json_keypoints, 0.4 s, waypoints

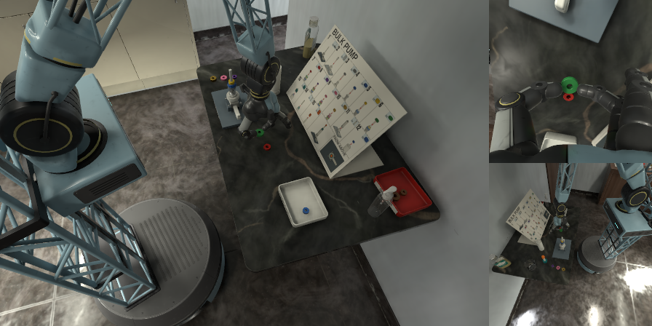R 565 -37 784, 0 0 -100, 100 0 0, 24, tips 0 -26 158, 30 104 172, 0 21 160, -30 102 173. Camera 202 -561 1551, 27 48 -83, 84 -54 -4
{"arm": {"points": [564.5, -36.9, 903.8, 542.7, -37.1, 783.8, 586.6, -37.3, 783.8], "thumb": [0.0, -26.0, 157.8], "index": [30.3, 104.1, 172.4], "middle": [0.0, 21.2, 160.4], "ring": [-30.3, 102.4, 173.1]}}

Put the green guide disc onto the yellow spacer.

{"arm": {"points": [567.2, 21.9, 990.0, 552.1, 17.9, 870.1, 580.6, 24.4, 869.8], "thumb": [0.0, -22.4, 156.1], "index": [30.3, 103.5, 172.3], "middle": [0.0, 15.2, 157.3], "ring": [-30.3, 95.7, 175.8]}}
